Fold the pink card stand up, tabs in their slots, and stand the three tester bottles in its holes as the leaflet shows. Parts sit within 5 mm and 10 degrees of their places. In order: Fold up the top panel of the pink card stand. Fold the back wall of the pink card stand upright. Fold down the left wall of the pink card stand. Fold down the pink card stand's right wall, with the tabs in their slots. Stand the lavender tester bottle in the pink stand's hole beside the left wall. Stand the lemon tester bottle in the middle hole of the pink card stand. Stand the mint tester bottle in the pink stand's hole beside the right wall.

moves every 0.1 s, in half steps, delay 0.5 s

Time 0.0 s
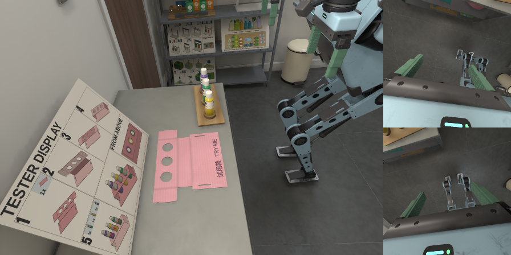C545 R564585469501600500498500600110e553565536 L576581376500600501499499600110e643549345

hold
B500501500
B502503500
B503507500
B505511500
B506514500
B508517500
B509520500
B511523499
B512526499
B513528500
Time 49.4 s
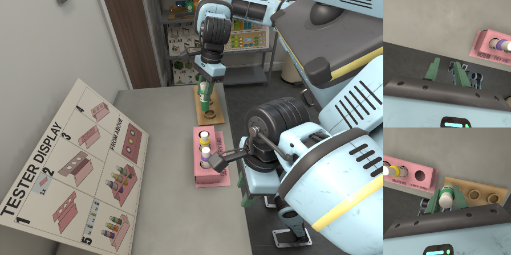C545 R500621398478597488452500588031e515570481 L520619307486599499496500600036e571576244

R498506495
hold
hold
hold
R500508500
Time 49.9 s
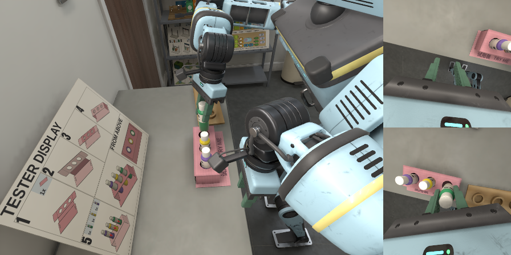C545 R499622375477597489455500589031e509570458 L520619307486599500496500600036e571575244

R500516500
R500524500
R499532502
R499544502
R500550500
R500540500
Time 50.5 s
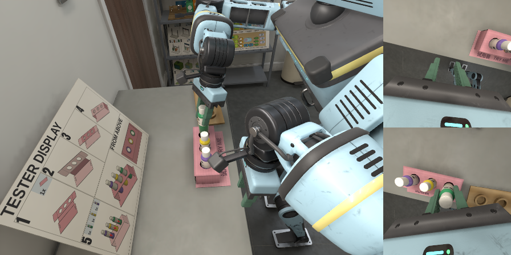C545 R499624374477597488455500589031e509571457 L520619307486599500496500600036e571575244

R500526500500500500515e499508502
R500512500500500500514
hold
hold
hold
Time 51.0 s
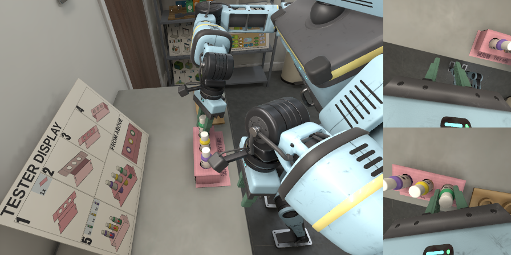C545 R499635374477597489455500589031e508577457 L520619307486599500496500600036e571575244

hold
R500470500
R502438501
R509418500
R521414500e508448498
R544424499
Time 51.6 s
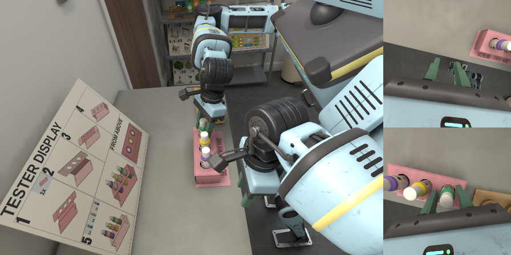C545 R499637374477597489455500589045e508578457 L520619307486599500496500600036e571576244

R567436499
R571448501
R562460500
R537478500
hold
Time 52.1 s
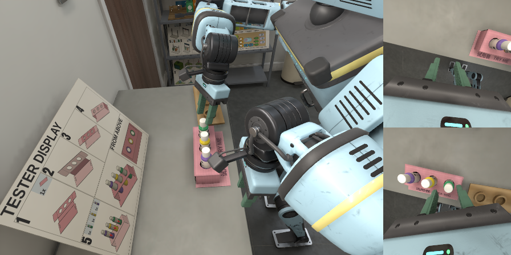C545 R502619374477597488455500589045e509569457 L520619307486599500496500600036e571576244

R500500500
hold
hold
hold
hold
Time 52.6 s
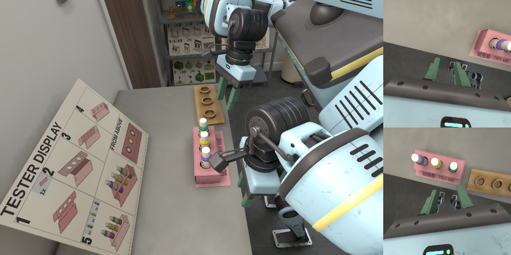C545 R516608375477597489455500589045e511561456 L520619307486599500496500600036e571576244

hold
hold
hold
hold
hold
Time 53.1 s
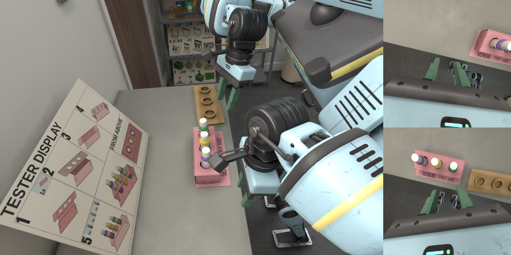C545 R516609375477597489455500589045e511561456 L520619307486599500496500600036e571576244

hold
hold
hold
hold
hold
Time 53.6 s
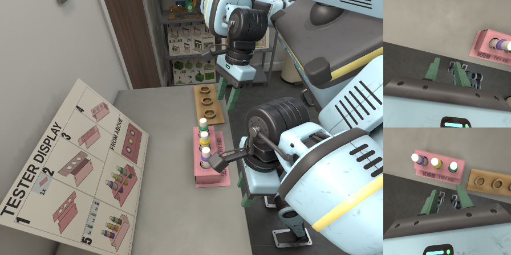C545 R516609375477597489455500589045e511561456 L520619307486599500496500600036e571576244

done
